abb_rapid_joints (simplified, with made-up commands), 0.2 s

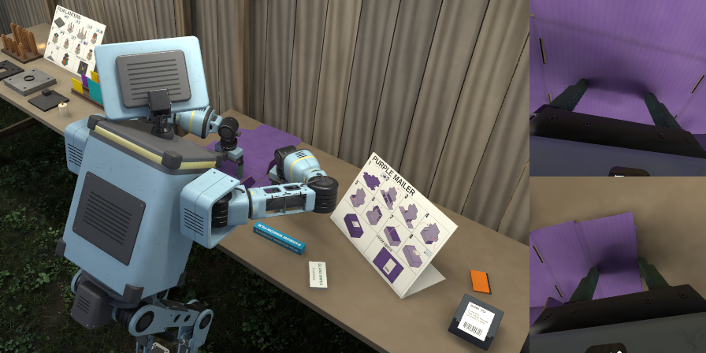R joints 115 43 -100 101 82 -72 58, 528 -205 22, 9 6 -99, 3 -100 -6, 71. L joints 111 19 -96 86 82 -81 66, 536 65 15, 1 0 -100, -2 -100 0, 103. Torso joints 371. Base. Camera -785 -965 1324, 66 42 -62, 57 -82 4
T_ROB_R: MoveAbsJ [115.2,43.4,-100.1,101.5,81.5,-72.2,57.9], v10, fine, tool0;
T_ROB_R: g_MoveTo 70.7;
T_ROB_L: MoveAbsJ [111.5,19.3,-95.7,85.7,82.2,-80.8,66.1], v10, fine, tool0;
T_ROB_L: g_MoveTo 103.1;
Set_torso [371.2];
Set_base [0.0,0.0,0.0];

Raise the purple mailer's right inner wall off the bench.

T_ROB_R: MoveAbsJ [114.9,45.9,-100.3,106.0,75.6,-67.7,64.3], v100, fine, tool0;
T_ROB_R: g_MoveTo 70.1;
T_ROB_L: MoveAbsJ [110.5,19.2,-96.5,85.2,81.5,-80.0,65.5], v40, fine, tool0;
T_ROB_L: g_MoveTo 104.0;
Set_torso [370.2];
Set_base [-0.1,0.1,0.0];
